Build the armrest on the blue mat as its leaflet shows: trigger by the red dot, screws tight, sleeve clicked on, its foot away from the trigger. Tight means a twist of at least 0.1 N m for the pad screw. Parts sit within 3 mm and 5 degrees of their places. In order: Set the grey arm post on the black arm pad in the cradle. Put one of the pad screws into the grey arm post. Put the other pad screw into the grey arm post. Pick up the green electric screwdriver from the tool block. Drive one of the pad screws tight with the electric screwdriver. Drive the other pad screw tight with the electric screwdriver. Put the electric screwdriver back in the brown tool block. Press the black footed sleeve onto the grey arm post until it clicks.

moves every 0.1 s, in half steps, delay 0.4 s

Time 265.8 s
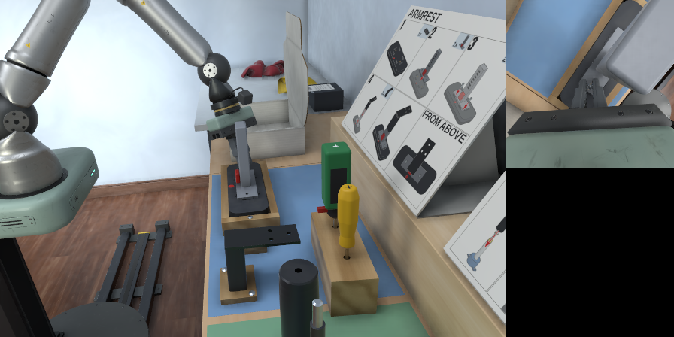C526 R485609463524594476429500430009e405495497

R498512502502500500500
R500514500
R500516498
hold
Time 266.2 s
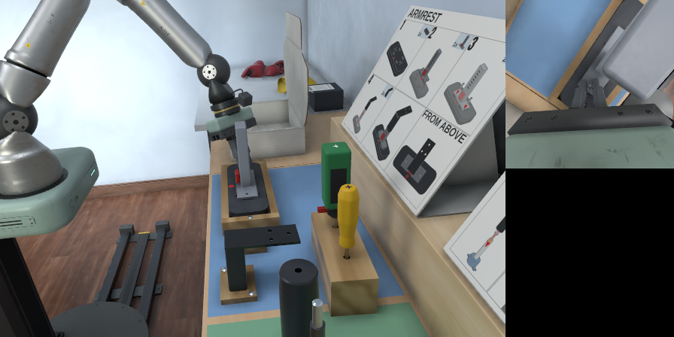C526 R485610463524594478429502430009e406495495

R500502500
hold
hold
R500500500500500500511
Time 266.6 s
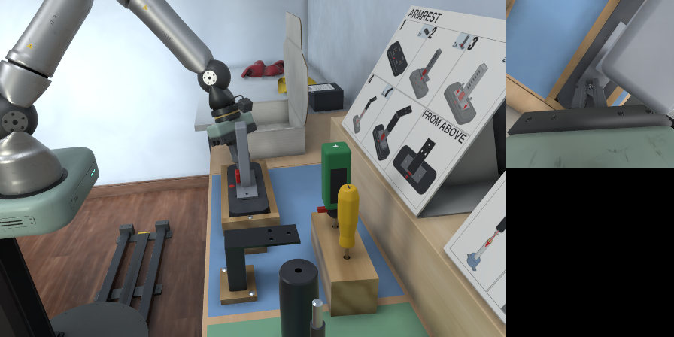C526 R485613463524595478429502430010e407496495

hold
hold
hold
R500492500
R498476502
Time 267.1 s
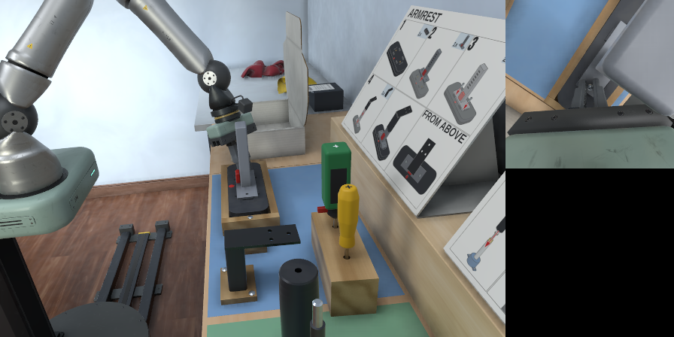C526 R485613463524595478429502430021e407496495

R482464500500494500500
R456464496500484500500
R445470482500476500500
R451480460498470500500
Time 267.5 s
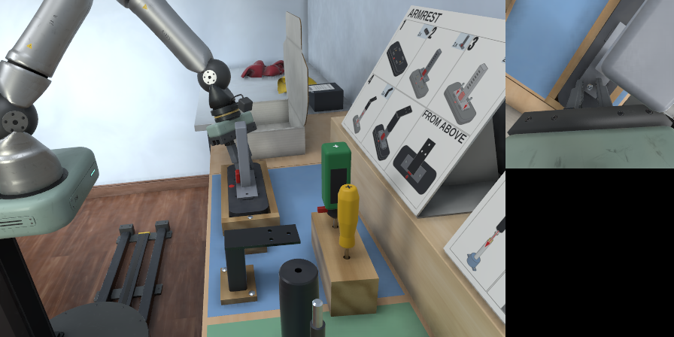C526 R485611463524595478429502430021e406495495

R470490440498468500500
R490498426500466500500
R506506419500466500500
R513510423500468500500
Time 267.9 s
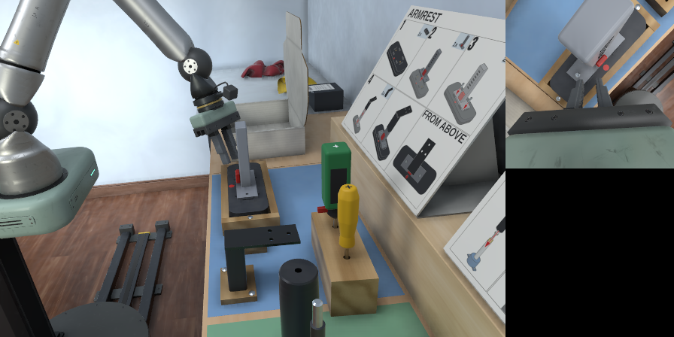C526 R474604459528594482442502419021e396485485

R520512429498468500500
R525516426498468500500e530510421
R529518426500468500500e531516417
R531520427500466500500e528522412
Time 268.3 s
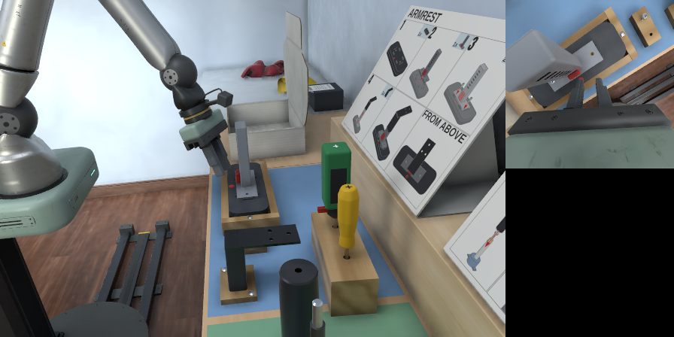C526 R474605442532594490465502406021e399481465

R533520425500464498500e526526412
R535524426500464498500e527532414
R537524428498466500500e527536418
R536526430498470500500e525540424
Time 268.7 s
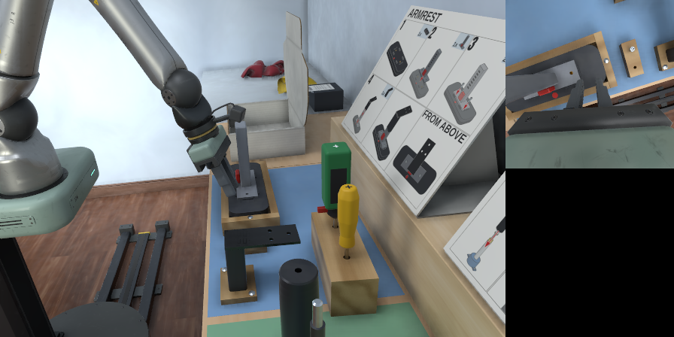C526 R480609426534594497490501401021e405485447

R528530441500478498500
R516532465500488500500
R507526485
R502514498
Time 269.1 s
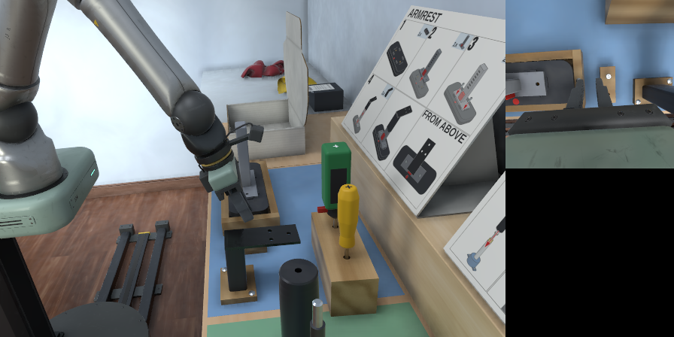C526 R488614409533594505516500401021e412493429

R500504498
hold
hold
R500500500500500498480
